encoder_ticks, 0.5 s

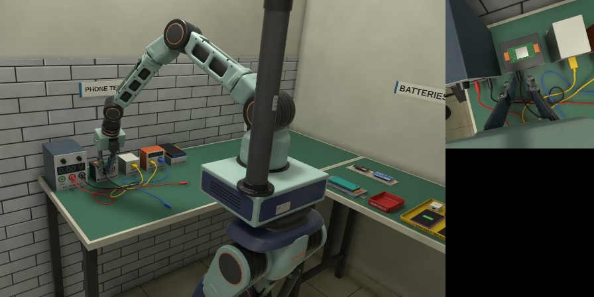R joints -11 59 16 86 -52 25 63, 643 208 63, 34 0 -94, 0 -100 0, 21. Torso joints 399. Base. Camera -620 714 657, 71 -61 -34, -63 -77 8
1923,2719,2231,3026,1456,2335,2762,21,399,0,0,2048

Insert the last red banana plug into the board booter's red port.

1889,2617,2177,3139,1470,2349,2955,21,399,0,0,2048
